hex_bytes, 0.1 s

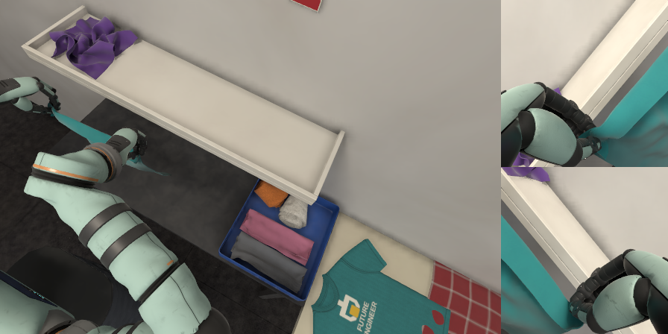R -184 518 281, 7 98 20, 33 -21 92, 0, tips 14 40 101, 17 46 104, 4 46 104. L -384 519 383, 12 98 17, -56 21 -80, 0, tips 13 -36 103, 18 -48 105, 4 -46 104. Base. Camera 1776, 10 89 45, 99 -12 0

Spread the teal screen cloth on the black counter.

7FC7EE8D1800800800FFF80080080080080080080080080080381C8D3800800800FFF800800800800800800800800800800800800
